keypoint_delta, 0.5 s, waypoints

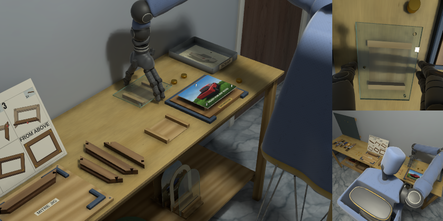R -92 1224 1965, 2 100 -1, 79 -2 -61, 152, tips 0 -92 177, 15 90 178, -15 90 178. Base. Camera 1253, 0 56 83, 100 0 0

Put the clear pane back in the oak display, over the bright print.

R500501500505499496493499505t500507500i500491500m500492500 B500500500
